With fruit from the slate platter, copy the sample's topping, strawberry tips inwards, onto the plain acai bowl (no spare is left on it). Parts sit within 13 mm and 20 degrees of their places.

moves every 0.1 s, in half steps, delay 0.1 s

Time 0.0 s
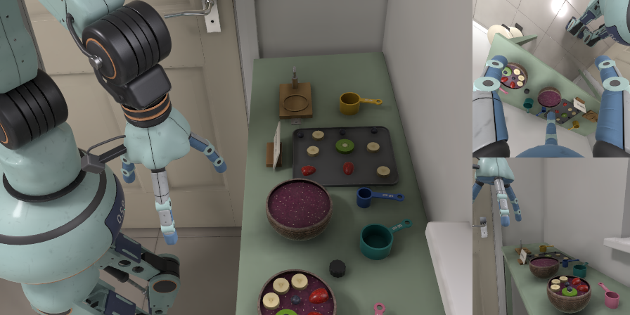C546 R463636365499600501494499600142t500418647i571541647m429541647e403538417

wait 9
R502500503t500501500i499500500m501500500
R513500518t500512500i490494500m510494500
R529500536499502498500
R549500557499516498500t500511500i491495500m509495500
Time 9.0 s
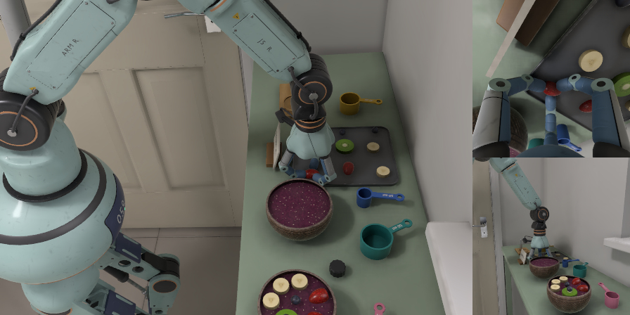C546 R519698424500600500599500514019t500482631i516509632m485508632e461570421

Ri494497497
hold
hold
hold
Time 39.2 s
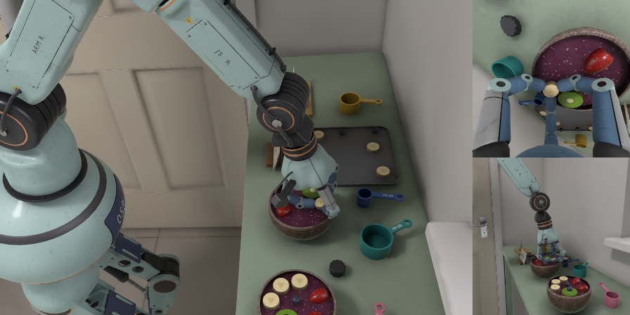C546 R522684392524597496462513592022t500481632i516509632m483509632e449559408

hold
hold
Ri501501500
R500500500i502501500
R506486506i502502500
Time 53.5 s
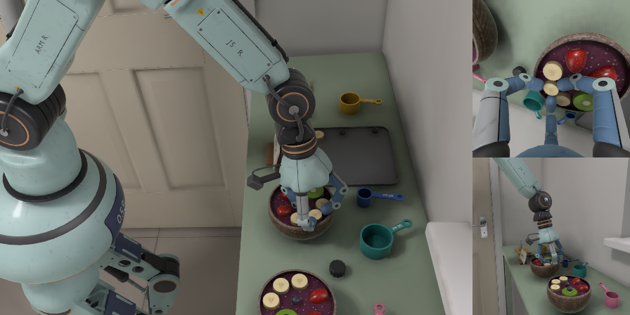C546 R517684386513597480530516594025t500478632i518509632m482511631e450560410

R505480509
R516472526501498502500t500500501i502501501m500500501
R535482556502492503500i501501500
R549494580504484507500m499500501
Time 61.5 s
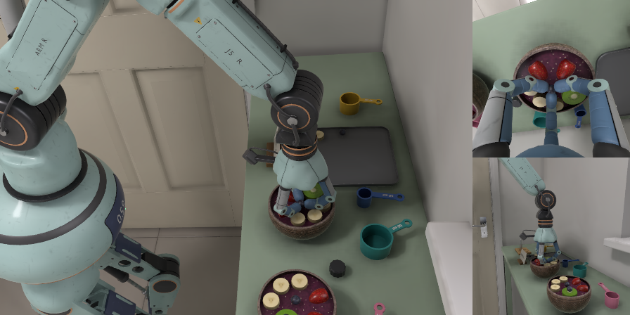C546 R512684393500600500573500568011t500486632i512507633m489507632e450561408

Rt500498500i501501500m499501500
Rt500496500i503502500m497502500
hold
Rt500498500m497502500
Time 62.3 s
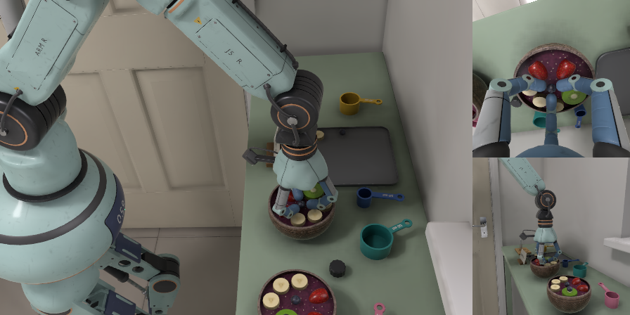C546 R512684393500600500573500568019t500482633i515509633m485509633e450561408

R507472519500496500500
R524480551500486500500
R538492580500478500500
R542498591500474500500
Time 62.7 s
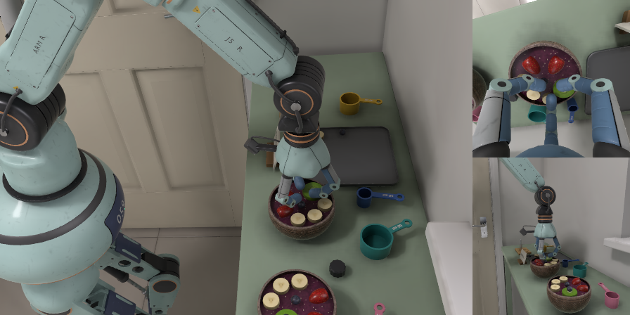C546 R514680398500600500570500572019t500482633i515509633m485509633e449559410

R542500594500474500500
R543500593500474500500
R543500593501474502500
R543500593502474499500
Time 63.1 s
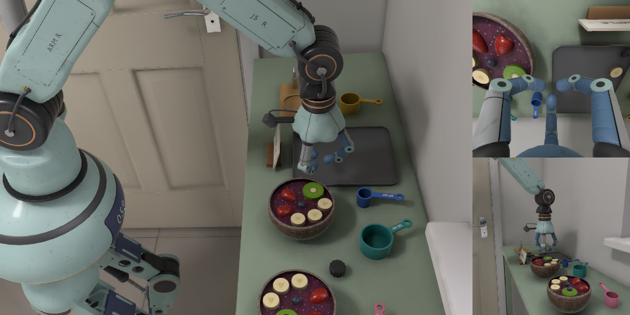C546 R525680421500600499552501585019t500482633i515509633m485509633e456565421

R542502591502474499500
R542506591502474499500
R541516590500474500500
R539528586500474500500
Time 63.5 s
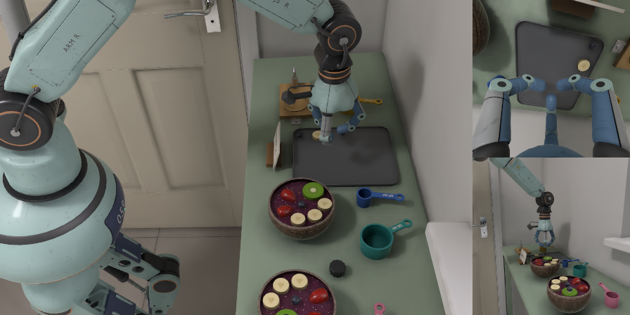C546 R534681441500600499534501594019t500482633i515509633m485509633e462573430

R534542573502474499500
R522550547502474499500
R511546521502476499500
R503526505
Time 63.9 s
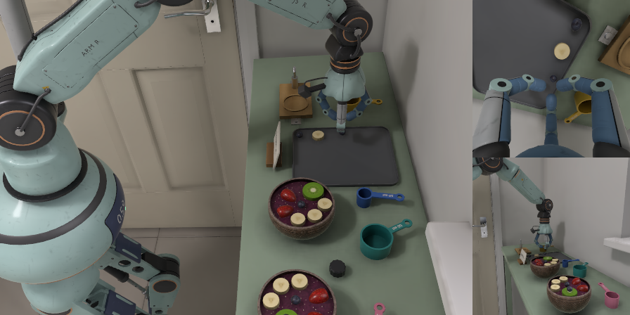C546 R540690454499600499516501599019t500482633i515509633m485509633e468583436

hold
hold
hold
R500516500t500498500i502501500m498501500
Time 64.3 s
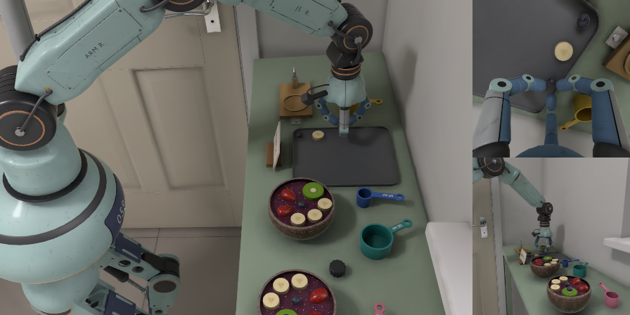C546 R540692454500600500512500599019t500482633i515509633m485509633e468583436

R500532500500498500500
R500530500t500498500
R500520500
hold
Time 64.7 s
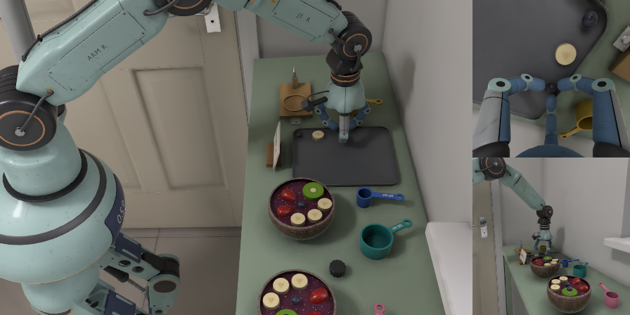C546 R540697454499600500511500599023t500481633i517510633m483510633e470586436

R500502500
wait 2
Rt500506500i496498500m504497500
hold
Ri496498500m504497500
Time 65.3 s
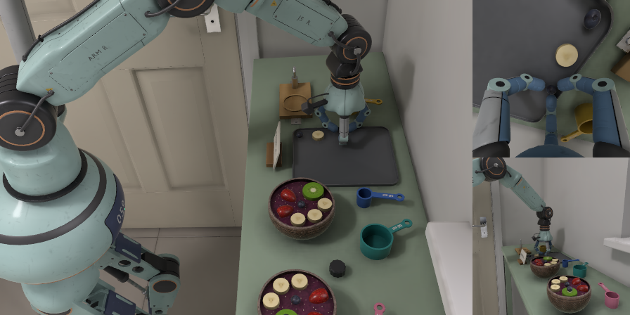C546 R540698454500600500511500599019t500483633i516509633m484509633e470587436

Rt500504500i496497500m505497500
Rt500504500i496497500m505498500
Rt500499499i499500499m501500499
Rt500501498i497499497m503498497
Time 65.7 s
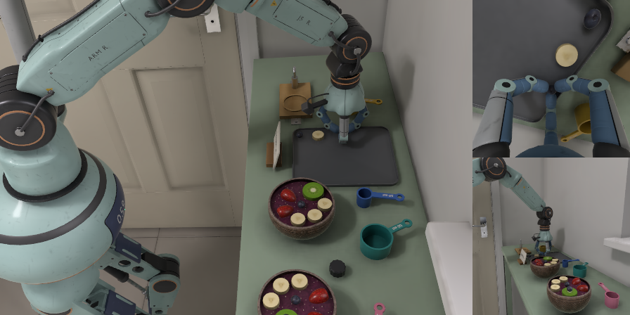C546 R540698454500600500511500599011t500487633i512507634m488507634e470586436

Ri496498496m504498496
R500498500t500503498
R500478500i496498498m504498498
R497456495499504498500t500502499
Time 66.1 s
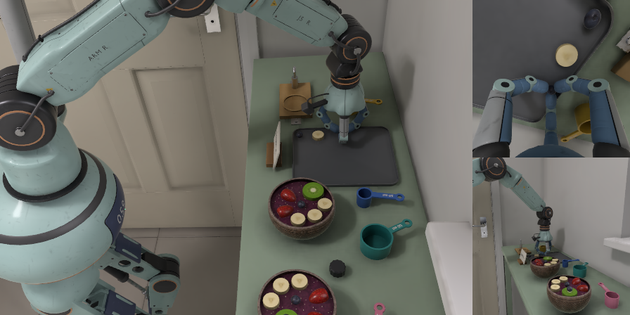C546 R540698454500600500511500599011t500487632i512507632m488506632e470586436

R488434477499520498500
R479424454500536500500
R471432434501546502500
R463452417501552502500
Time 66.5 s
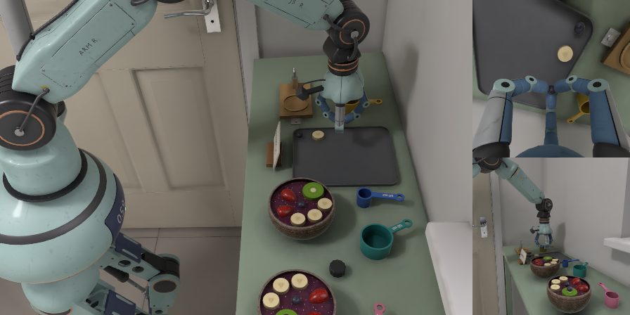C546 R537683448501600500530500595010t500487632i512507632m488506632e462573431

R458470409500558500500
R455482405500560500500
R456492403500562500500
R456498403501562502500
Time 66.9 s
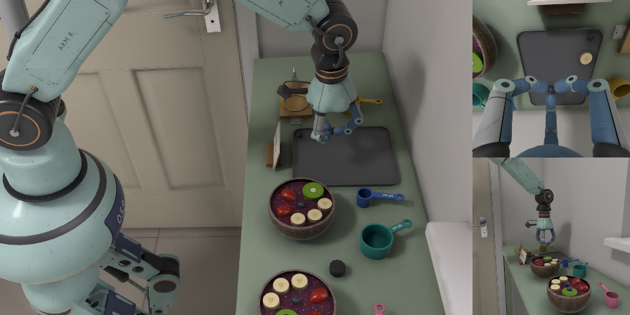C546 R529677430501600500563499578010t500487632i512507632m488506632e456565423

R456500403501560502500
R458500406498556501500
R464500419498552501500
R472500440500544500500
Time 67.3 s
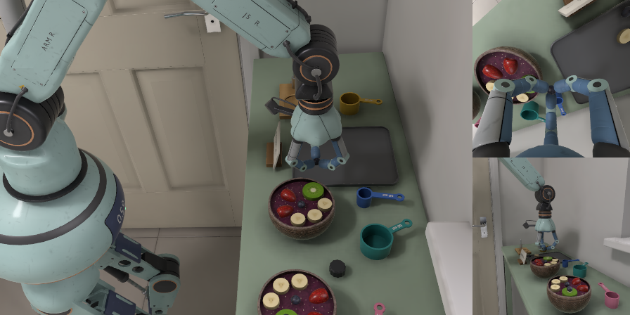C546 R519677407501600500593499538010t500487632i512507632m488506632e449559413

R486500469500526500500
R496500490
hold
R500500500
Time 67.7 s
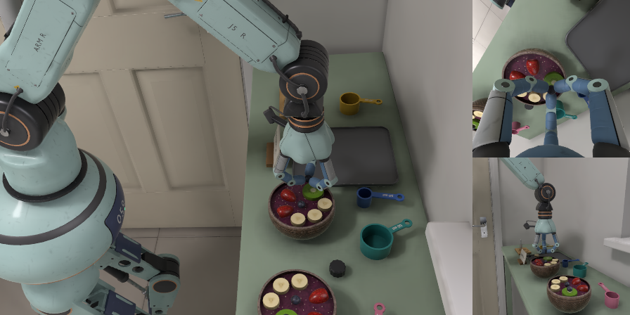C546 R516677401501600500597499522010t500487632i512507632m488506632e448558411

R500504500
R500518500
R500532500
R500530500
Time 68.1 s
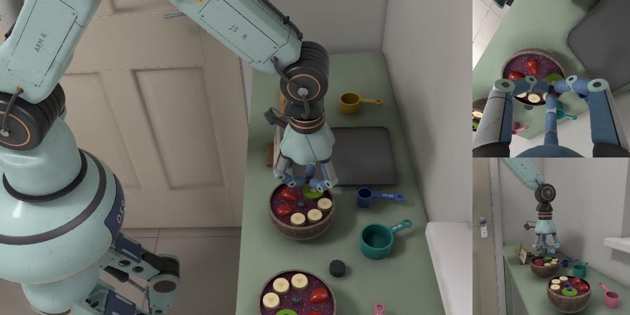C546 R516679401500600500597500523010t500487632i512507632m488506632e450560411

R502518499
R500508500
hold
R500500500
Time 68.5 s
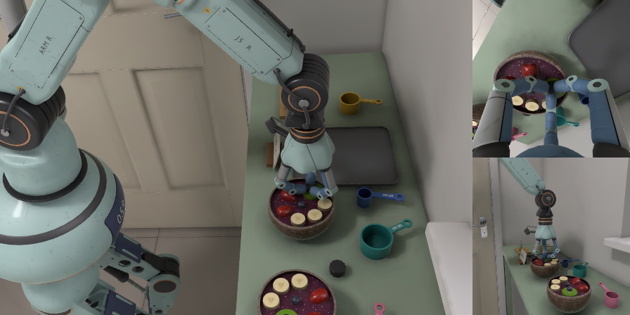C546 R516683401500600500597500523010t500487632i512507632m488506632e451561411

Rm503497497
Rt500501500i497499499m502498499
Ri499500500m501499500
Rt500499500i501501500m499501500
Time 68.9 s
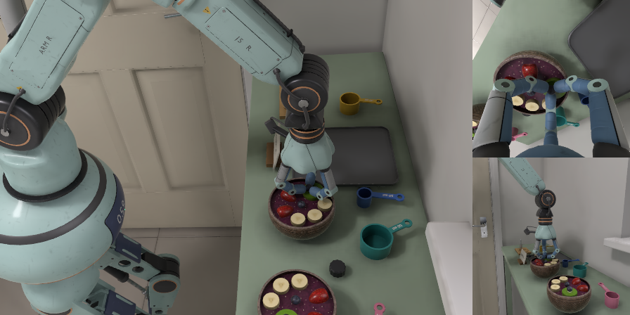C546 R516683401501600500597499523011t500487632i512507632m488506633e451561411

Rt500497500i503502500m497502500
Rt500494500i505503500m496503500
Rt500489501i509505500m490506500
Rt500491500m492505500
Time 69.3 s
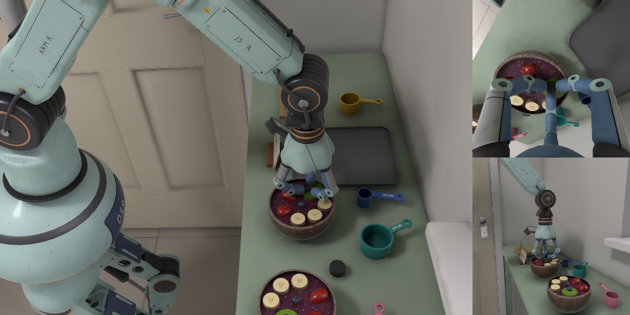C546 R516683401501600500597499523019t500482632i515509632m485508633e451561411

Ri505503500m495504500
hold
hold
R500498500
R500484500
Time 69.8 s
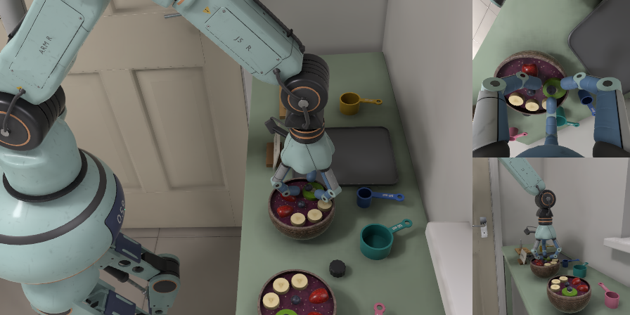C546 R516683401501600500597499523034t500475632i521512633m479513633e451561411

R500466500
R497440499
R493420497499500503500
R485410495
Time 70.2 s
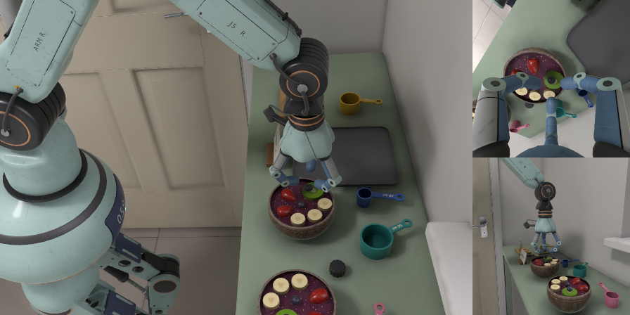C546 R516671401500600500597500523034t500475632i521512633m479513633e445556412

R476414491
R457430484
R441454477
R441476477
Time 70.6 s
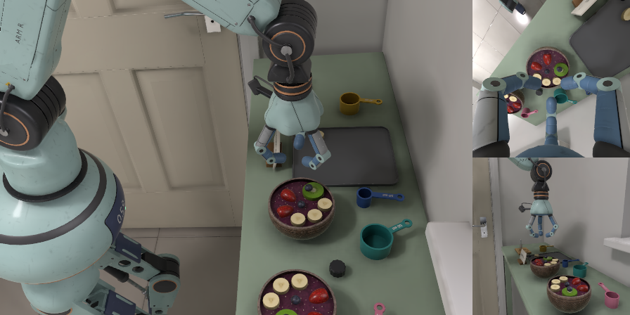C546 R507656398500600500597500523034t500475632i521512633m479513633e433548412

R454492483
R476500491
hold
hold
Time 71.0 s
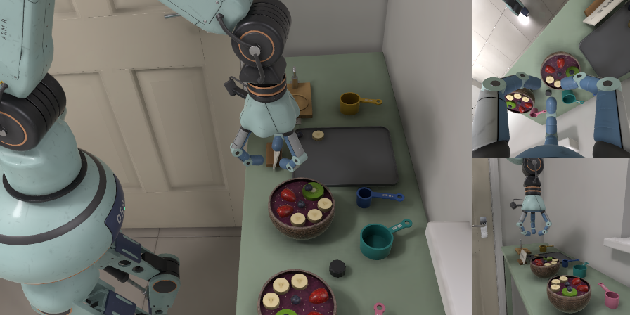C546 R501655395500600500597500523034t500475632i521512633m479513633e428546412

hold
hold
hold
hold
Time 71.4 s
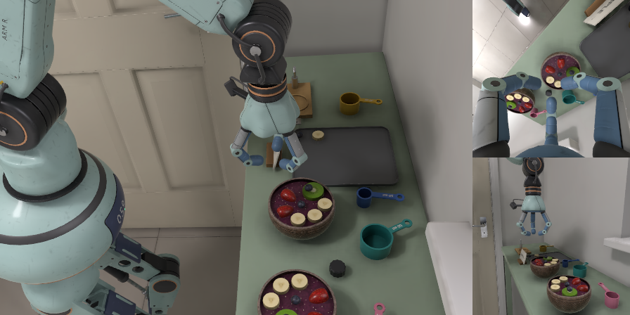C546 R501655395499600500597501523034t500475632i521512633m479513633e428546412

hold
hold
hold
hold
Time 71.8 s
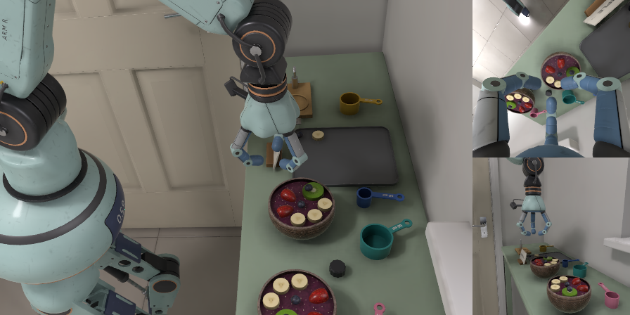C546 R501655395499600500597501523034t500475632i521512633m479513633e428546412

done
